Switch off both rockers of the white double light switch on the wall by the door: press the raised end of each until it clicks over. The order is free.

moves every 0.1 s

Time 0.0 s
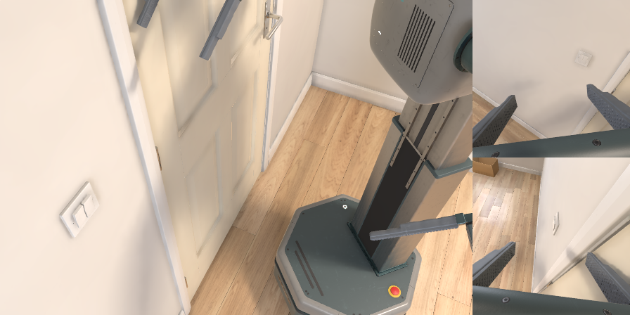C553 R470629418455568442415488551128e522533523 L552654313409541504488465593128e661695324

R501499502 L501499502500500500460
L493501505499501500460
L480505510497503499460
L463510516495505498460
L449515521493507497460
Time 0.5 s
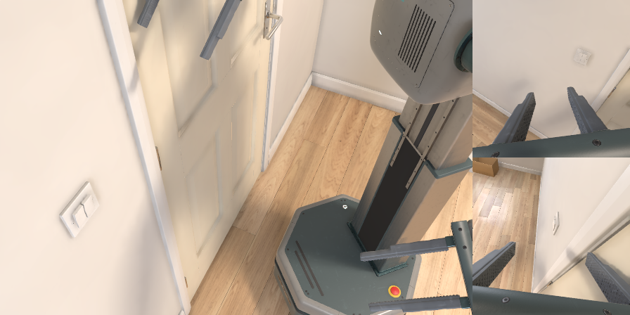C553 R470629418455568442415488551128e523533523 L545656315410542506491467594048e659694322

L440517525492507496460
L436519527491508496460
L434519527491508496481
L434519527491508497500
L435519528491508497500
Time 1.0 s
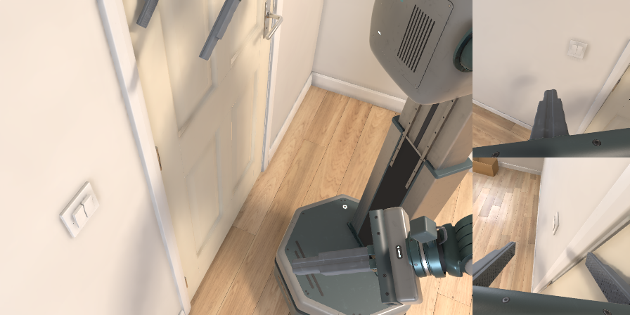C553 R470629418455568442415488551128e523533523 L522663323413548510498477597000e644687310

L435519528491508497500
L434519528491508497500
L434519527492508496500
L433519527492508496500
L433519527491508496500
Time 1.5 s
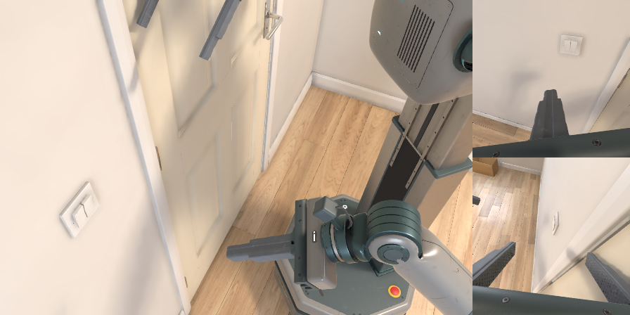C553 R470629418455568442415488551128e523533523 L497671333416553513508487599000e619686305

L433519528491509497500
L433519528491509497500
L434519528492508497500
L433518528493507497500
L433518528495505498500
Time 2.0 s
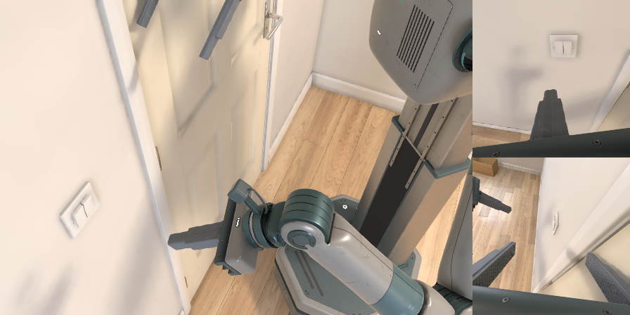C553 R470629419455568442415488551128e523533523 L469680343421559516519498598000e591688311

L433518527
L434518527498501500500
L435517526e445504538
L443515523
L453511519
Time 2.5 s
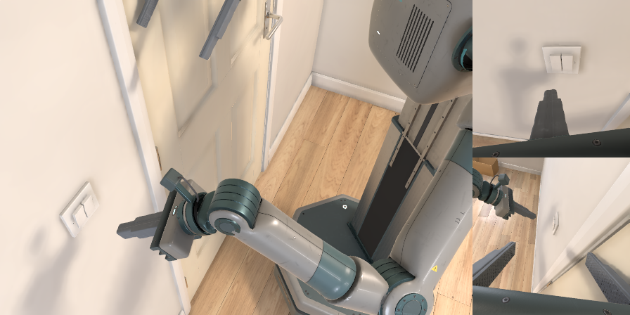C553 R470629419455568442415488551128e523533523 L446686352422560517521500598000e570689323

L468508514
L482503508
hold
R502499500
hold
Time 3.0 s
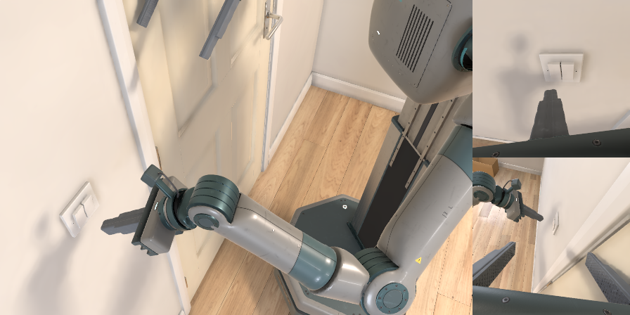C553 R470629419455568442415488551128e523533523 L438689355422560516520500598000e564689328

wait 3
L501499501
L502498501
hold
L502498501
hold
hold
L493496505
L484494510
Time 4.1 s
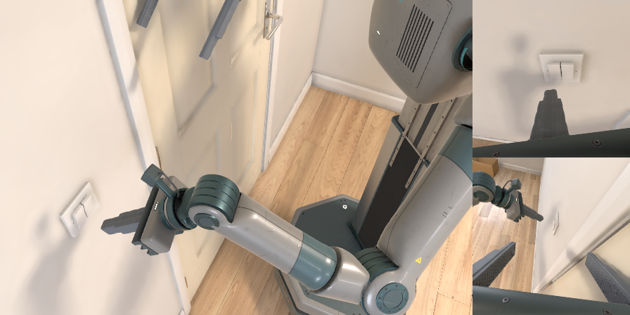C553 R470629419455568442415488551128e523533523 L437688355422560516520500598000e563689328

L476493514
L472494515
L475496514
L479497512
L484498509
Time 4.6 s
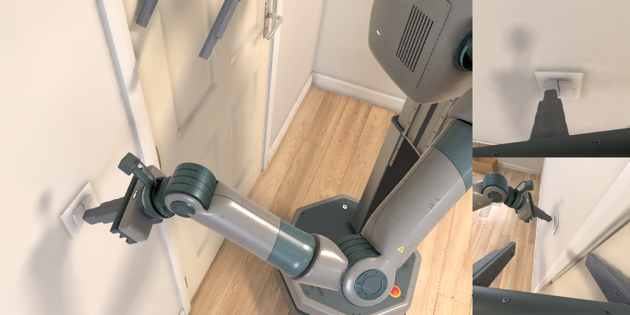C553 R470629419455568442415488551128e523533523 L428687360422560516520500598000e555686334

L488498507
L491498505
L495499503
L504499500
L513499499
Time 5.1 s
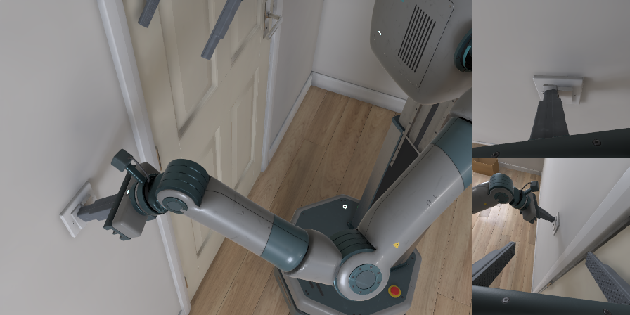C553 R470629418455568442415488551128e523533523 L426687361422560516520500598000e552684335

R499500502 L520499505
L522499514
L513498519
R504498500 L501498518
L492499515
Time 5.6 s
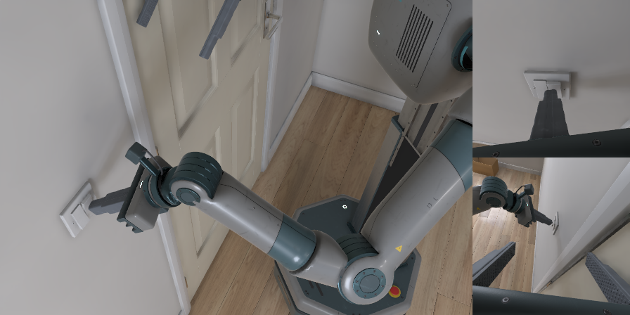C553 R470629419455568442415488551128e523533523 L430687364421560516520500598000e555687335

L488500511
L490500507
L496500503
L508499497
R500500501 L520498491
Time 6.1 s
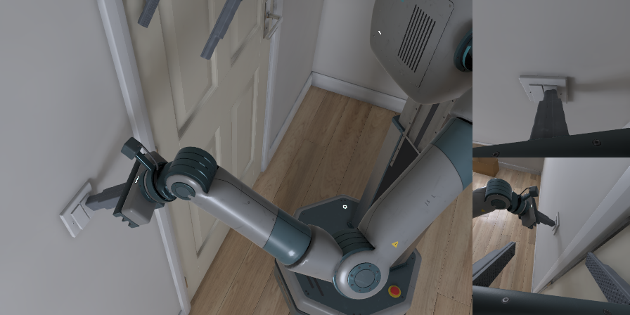C553 R470629418455568442415488551128e523533523 L428687367422560516520500598000e553687337

L522498491
L518497493
R504498500
hold
L502499500
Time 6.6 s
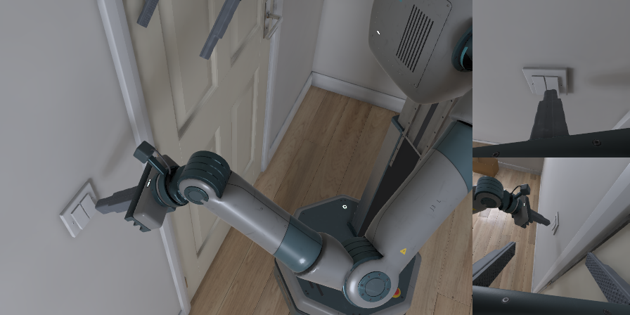C553 R470629419455568442415488551128e523533523 L434686365421560516520500598000e557688333

R500500501
hold
L501499500
L510496497500500500540
L526492491500500500540
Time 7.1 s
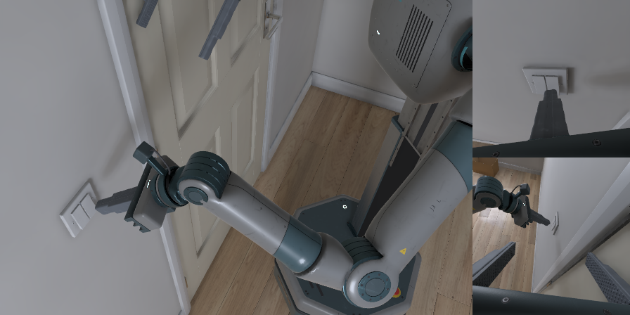C553 R470629419455568442415488551128e523533523 L434686364422560516520500598000e558688333

L542488484500500500540e527506481
L555485479500500500540
L558484478500500500540
R502499500 L554485480500500500540
L542489485500500500540
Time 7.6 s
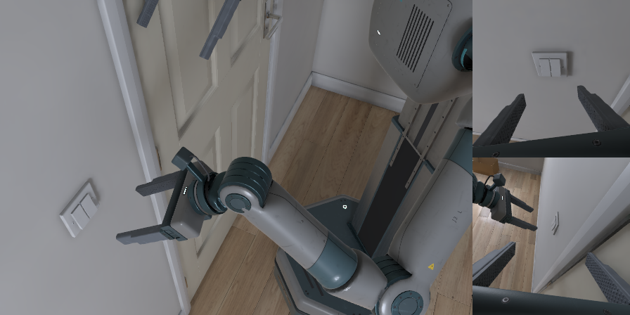C553 R470629419455568442415488551128e523533523 L452681357421560516520500598109e570690324

L526493492500501500519
hold
hold
hold
hold
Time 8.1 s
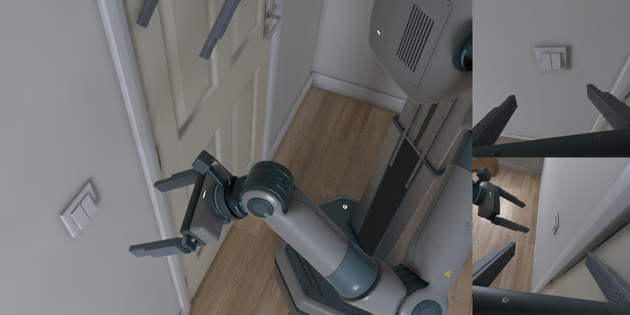C553 R470629419455568442415488551128e523533523 L458680355421560517521500598128e575690321

hold
hold
hold
hold
hold
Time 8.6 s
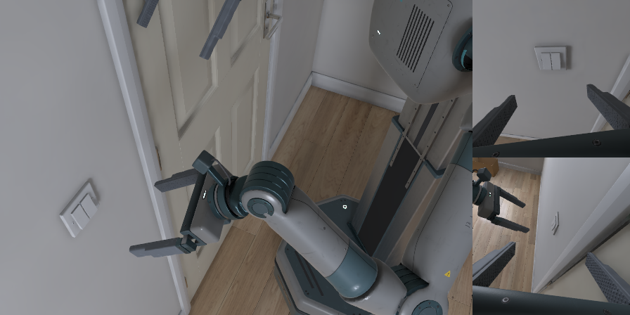C553 R470629419455568442415488551128e523533523 L458680355421560517521500598128e575690321

hold
hold
hold
hold
hold
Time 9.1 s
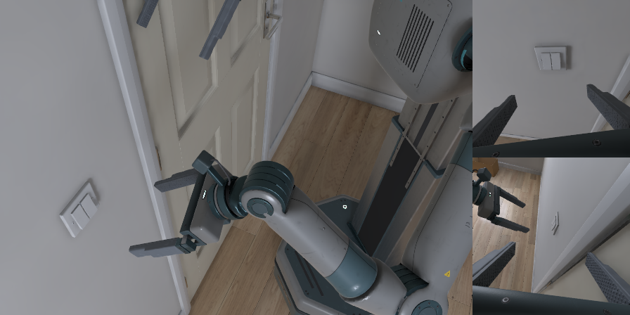C553 R470629419455568442415488551128e523533523 L458680355421560517521500598128e575690320

done
